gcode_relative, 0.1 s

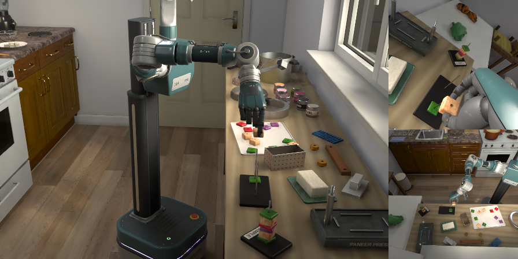R 665 -368 1028, 8 6 -100, 55 -84 0, 13, tips 15 28 124, 15 67 126, 6 45 62, -10 43 56, -22 41 51. Base. Camera 1142 -1424 1500, -51 77 -38, 83 56 1

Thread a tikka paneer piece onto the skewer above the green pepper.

G91 G1 X3.8 Y-9.1 Z-2.2 A0.2 B-0.1 C-0.9 S0.0
